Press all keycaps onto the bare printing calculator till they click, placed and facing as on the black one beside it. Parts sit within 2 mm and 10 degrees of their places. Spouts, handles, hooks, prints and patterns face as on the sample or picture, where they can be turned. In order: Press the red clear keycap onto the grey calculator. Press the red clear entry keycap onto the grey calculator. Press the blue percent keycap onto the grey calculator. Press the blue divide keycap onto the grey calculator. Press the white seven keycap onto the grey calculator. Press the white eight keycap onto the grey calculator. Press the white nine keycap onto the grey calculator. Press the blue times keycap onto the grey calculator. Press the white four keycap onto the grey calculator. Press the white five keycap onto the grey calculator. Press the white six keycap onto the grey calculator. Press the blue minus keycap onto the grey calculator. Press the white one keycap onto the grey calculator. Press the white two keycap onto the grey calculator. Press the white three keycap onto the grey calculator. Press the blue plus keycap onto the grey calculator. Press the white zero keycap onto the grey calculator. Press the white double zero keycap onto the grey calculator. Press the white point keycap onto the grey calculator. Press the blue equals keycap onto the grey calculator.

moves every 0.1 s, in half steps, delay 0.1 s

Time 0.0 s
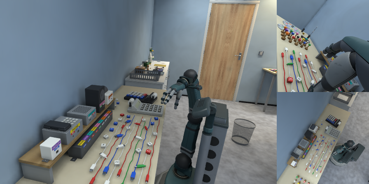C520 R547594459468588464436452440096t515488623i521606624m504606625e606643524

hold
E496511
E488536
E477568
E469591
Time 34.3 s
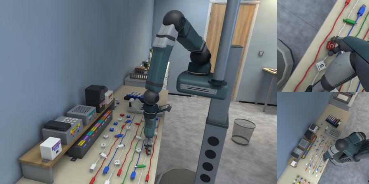C520 R524636448514580559481560422096t520487623i526641600m504613624e539494461

R475500502500452500500
R487500502500474500500
R496500501500488500500
hold
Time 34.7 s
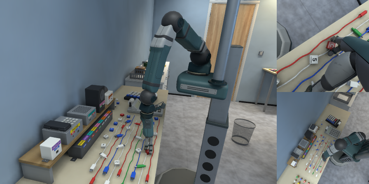C520 R519636449496580560505560420096t520487623i526641600m504613624e539495461

hold
hold
R493498500500488500500
R486498497500474500500
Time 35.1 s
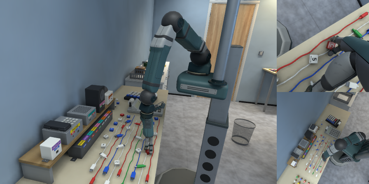C520 R518636449493580560509560421096t520487623i526641600m504613624e539495462

R487500499500476500500
R494498499500486500500
R503484501500504500500
R506470501500514500500
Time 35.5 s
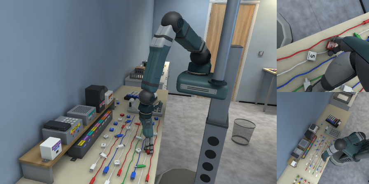C520 R516635448488580559516560422096t520487623i526641600m504613624e539494462

R491472501500496500500
R472484497500468500500
R453494491500444500500
R445498486500430500500
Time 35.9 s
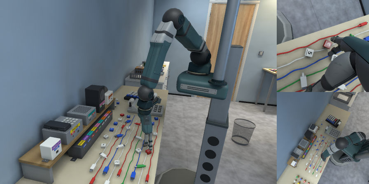C520 R511631447477580555531560426096t520487623i526641600m504613624e539492463

R443500480500424500500
R447500475500422500500
R451500470500420500500
R455500468500420500500
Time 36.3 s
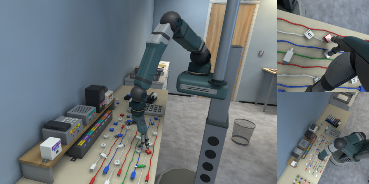C520 R498631441450580534566560455096t520487623i526641600m504613624e537496463

R461500466498424501500
R468500466498430501500
R481500474500448500500
R491498487500470500500
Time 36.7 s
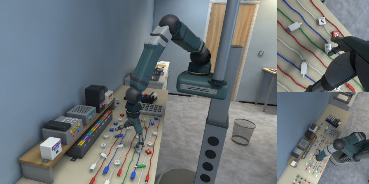C520 R491631434440580506580560492096t520487623i526641600m504613624e536498462

R497498495
R499500498
R500500500500500500500
R500500500
hold
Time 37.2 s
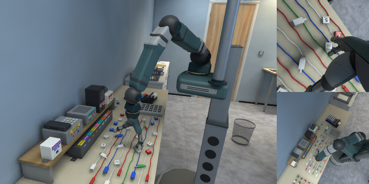C520 R490631433440580503580560496096t520487623i526641600m504613624e536499461

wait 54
R501508502
R501516502
R500522500
R500526500
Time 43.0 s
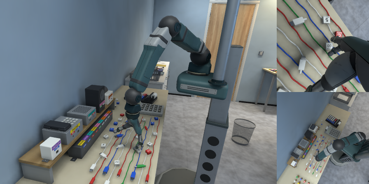C520 R490633433440580503580560496096t520487623i526641600m504613624e535501461

R501518504500506500500
R502506511500518500500
R506500523500542500500
R508500533500566500500
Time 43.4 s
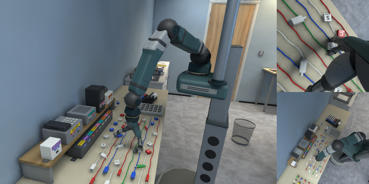C520 R491636435441580509579560488096t520487623i526641600m504613624e534502461

R515500541500584500500
R523500542500592500500
R532500537500592500500
R534500530500592500500
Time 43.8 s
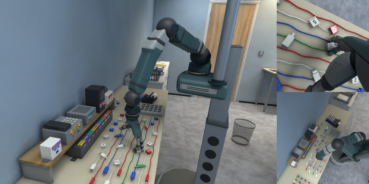C520 R495636444457580542558560445096t520487623i526641600m504613624e533500464

R540500524500590500500
R543500517500590500500
R544500509500588500500
R543500503500586500500
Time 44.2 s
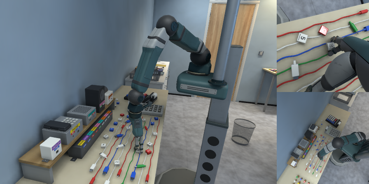C520 R505637449492580559511560421096t520487623i526641600m504613624e534498465

R544500497500586500500
R541500490500586500500
R539498483500584500500
R538500477500582500500
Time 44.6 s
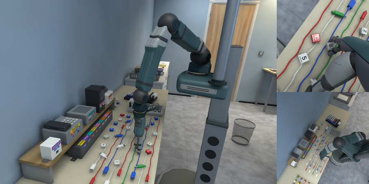C520 R516637448529580553462560430096t520487623i526641600m504613624e536496464

R532500472500582500500
R527500468500582500500
R519500463500582500500
R516500463500580500500
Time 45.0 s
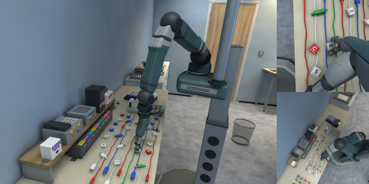C520 R523636441554580527428560464096t520487623i526641600m504613624e538495462

R511500462500578500500
R506500465500570500500
R501500476500550500500
R500500486500528500500
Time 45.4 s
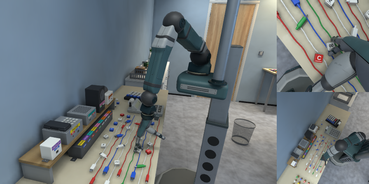C520 R525636432560580496420560506096t520487623i526641600m504613624e541495459

R500500493500512500500
hold
hold
hold
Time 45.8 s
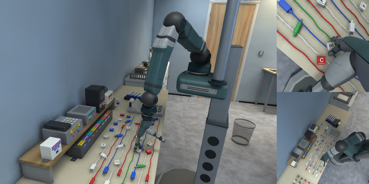C520 R525636430559580490421560512096t520487623i526641600m504613624e541495459

R499498498500508500500
R498498494500512500500m501500500
R500498500500500500500
R500492507500486500500m500501500
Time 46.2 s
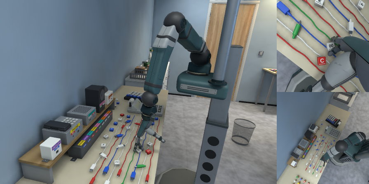C520 R525636429559580488422560515096t520487623i526641600m505613624e541495459

R495468503498484501500m499500500
R486446493496490505500
R464456471491494508500
R445482453487494513500
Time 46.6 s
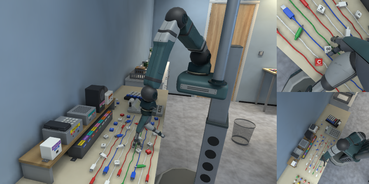C520 R521628428557582491418557506096t520487623i526641600m504613624e543490462

R430502438485492517500
R424510433483494518500
R426510436483494518500
R432510444485494517500
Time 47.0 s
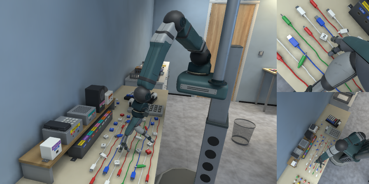C520 R505629414547587484412547496096t520487623i526641600m504613624e540496459

R452508460489496512500
R474506479
R490502492498500504500
R497500499
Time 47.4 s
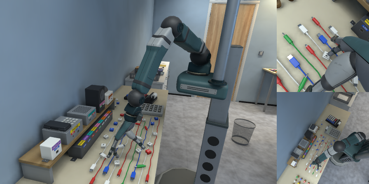C520 R498631408542589481409542492096t520487623i526641600m504613624e538500458

R498498501498500501500
hold
hold
R501504502
R501510502
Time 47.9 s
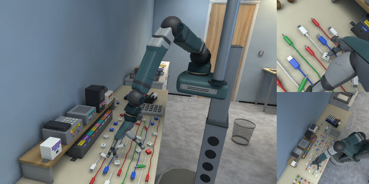C520 R498631408542589480409541492096t520487623i526641600m504613624e538500458

R500520500
R500528500
R500524500
R501516502
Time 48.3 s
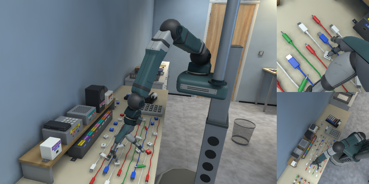C520 R498636408542589481409541492096t520487623i526641600m504613624e537504457

R504508502
R509506503m500501500
R519504507m500502500
R532504512502498499500m499501500
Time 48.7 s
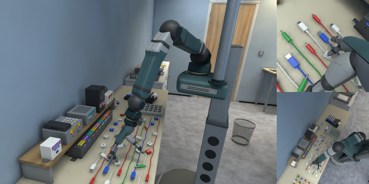C520 R499636409541589480409540492096t520487623i526641600m505614624e537503457

R539506512m498501501
R540506509501498497500m496499501
R532506508m495497502
R524506503502498496500m495495502
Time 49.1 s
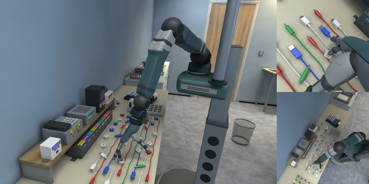C520 R505636412541589480409540490096t520487623i526641600m504614624e539501457

Rm496495502
Rm498497501
Rm501501499
Rm504506498
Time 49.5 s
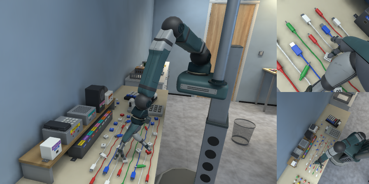C520 R506636412541589481409540489096t520487623i526641600m501608626e539500457

Rm507510496
Rm508513495
Rm506514495
R507490493502504496500m501509497
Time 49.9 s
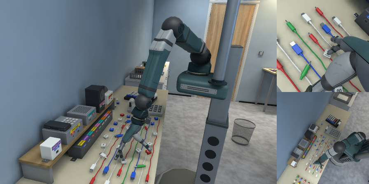C520 R506637412542589481409541490096t520487623i526641600m510619621e539501457

R508474490502510492500m493502501
R505470482506528484500m492493504
R503480476511546473500m495491504
R500490471516556470500m499493502
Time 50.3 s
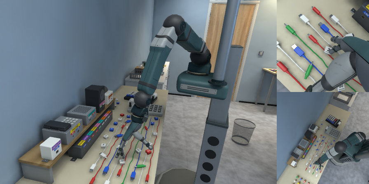C520 R507631408548584476415551509096t520487623i526641600m503617624e541499457

R497494471518556473500m501496501
R498496479514542481500
R499498488509526489500
R499500496504512495500
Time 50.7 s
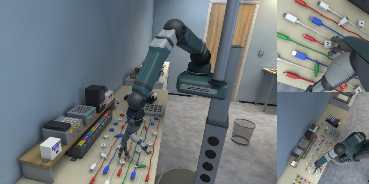C520 R507631404551580469431560540096t520487623i526641600m504614624e541504454

hold
R500500500500500500500
hold
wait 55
R492508498500496500500
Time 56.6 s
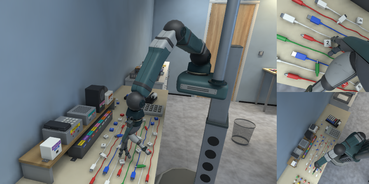C520 R507631403551580468432560542096t520487623i526641600m504613624e540504453

R486516497500492500500
R489526498500494500500
R494528499500496500500
R501518504500492500500
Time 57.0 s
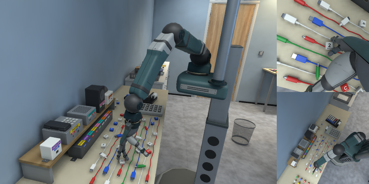C520 R505635403553580471430560539096t520487623i526641600m504613624e539509453

R504506509500482500500
R507500522500460500500
R508500531500440500500
R507500536500428500500
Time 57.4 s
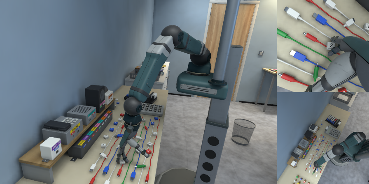C520 R506636406558580483424560523096t520487623i526641600m504613624e538509454

R503500537500430500500
R499498527500448500500
R498500516500470500500
R500500507500488500500
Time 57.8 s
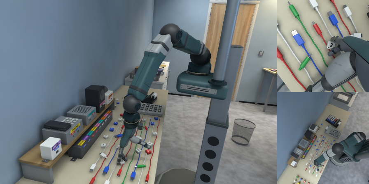C520 R506636414559580509421560488096t520487623i526641600m504613625e537508455

hold
hold
hold
R499500506500488500500
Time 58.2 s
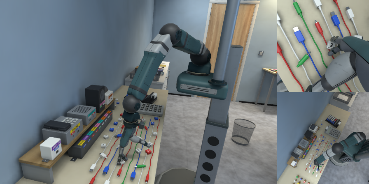C520 R506636415559580510421560486096t520487623i526641600m504613625e537508455

R498500508500480500500
R499498506500492500500
R501494497500508500500
R496470498500514500500
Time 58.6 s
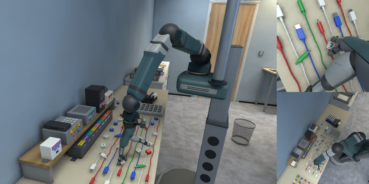C520 R506636416558580514422560481096t520487623i526641600m504613625e536507456

R487450506500514500500
R461458528498510501500
R433480552498506504500
R416496565496506505500
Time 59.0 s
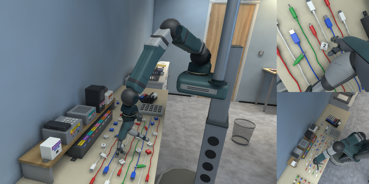C520 R501628419559581509420559487096t520487623i526641600m504613625e534502461

R411502571496506505500
R412504570498504504500
R419502563498502504500
R443502545498502504500
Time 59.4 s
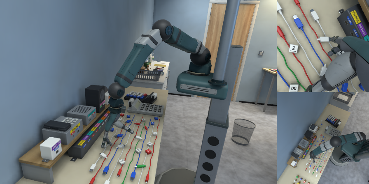C520 R482629433556583505418556489096t520487623i526641600m504613625e526505471

R470502527
R488500511
hold
hold
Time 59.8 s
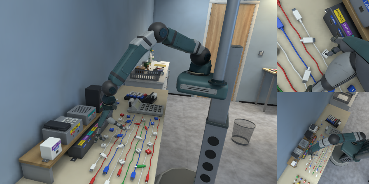C520 R476629438555583504417555489096t520487623i526641600m504613625e524506473

R501500502
hold
R500504500
R500510500
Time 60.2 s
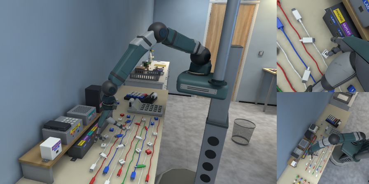C520 R476629438555583504417555489096t520487623i526641600m504613625e524506473

R503520501
R503528501
R500524500
R500516500
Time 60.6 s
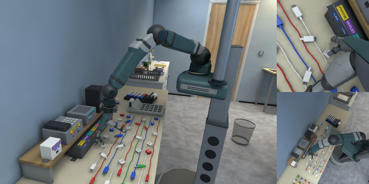C520 R476634438555583504417555489096t520487623i526641600m504613625e523510472

R504508502
R509504503500500500500
R520504508m499502500
R529504512
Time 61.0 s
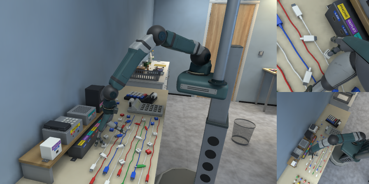C520 R477635439554584504417554489096t520487623i526641600m504612625e523509473

R538504513m499504499
R537506512501498497500
R527506508
R518506505
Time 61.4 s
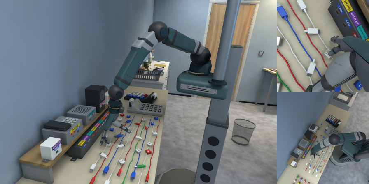C520 R483635441554584504416554488096t520487623i526641600m504614624e525505473

Rm501502500
Rm501501501
R506506501
Rm502501501
R506504501m502501501
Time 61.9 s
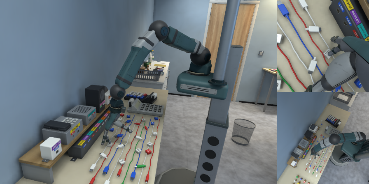C520 R484635442553584504416554488096t520487623i526641600m504613625e525504473

R506492498502504496500
R507480496502512496500m501500500
R506482487501528494500m499499499
R506490479500546493500
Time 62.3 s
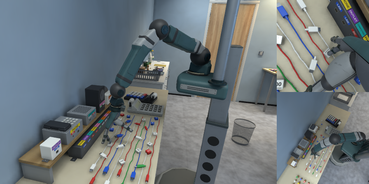C520 R485632440556583498417556497096t520487623i526641600m505614625e526502473

R505496475500562493500
R502498474500568493500
R499498477501568494500
R497498481501562494500
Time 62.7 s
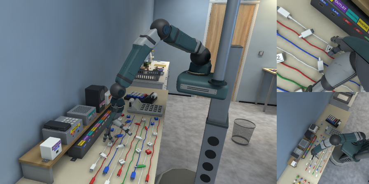C520 R485631434553580472428559535096t520487623i526641600m504613624e527503471

R498498487501542497500
R500500493502524499500
hold
R500500500500502500500
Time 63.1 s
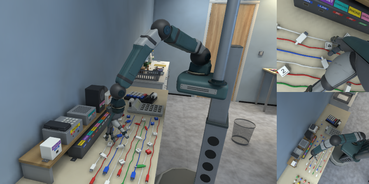C520 R485631432547580462438560550096t520487623i526641600m504613624e527503470

hold
hold
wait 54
R496508498500506500500
R492516496500512500500
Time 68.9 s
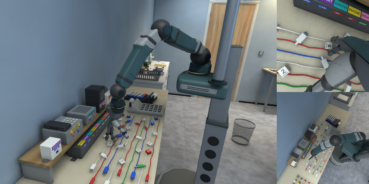C520 R484632432546580461439560551096t520487623i526641600m504613624e527503470

R493524497500510500500
R497526499
R502516503500494500500
R506506508500484500500
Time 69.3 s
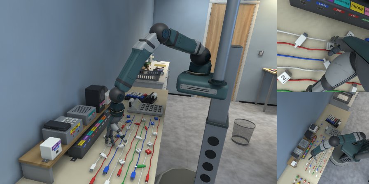C520 R483636431545580460440560553096t520487623i526641600m504613624e526507469

R512500518500460500500
R516500528500438500500
R514500536500424500500
R510500541500418500500
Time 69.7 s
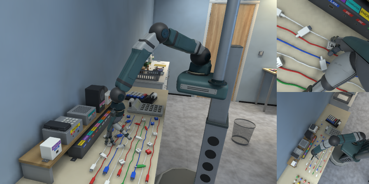C520 R487636437557580481424560525096t520487623i526641600m504613624e525506471

R505500544500416500500
R498500544500416500500
R490498543500416500500m499500500
R486500540500418500500
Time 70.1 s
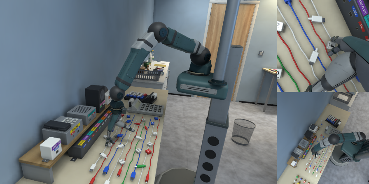C520 R486636448557580518424560476096t520487623i526641600m504613624e524506474

R479500538500416500500
R473500535500416500500
R467500529502414499500m501500500
R466500525502414499500
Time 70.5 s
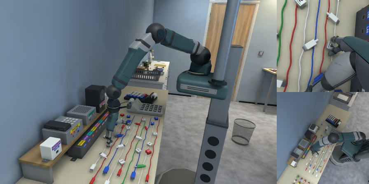C520 R480636457536580548452560436096t520487623i526641600m504613624e521508476

R462500518500418500500
R463500513500424500500i500501499
R474500508500446500500
R485500503500468500500i500499500m500501500
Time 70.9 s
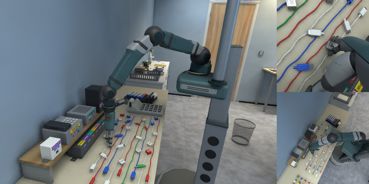C520 R472636460507580560491560421096t520487623i526642599m504613624e520511477

R493500500500486500500m499501500
Ri499498502
Ri499498503
hold
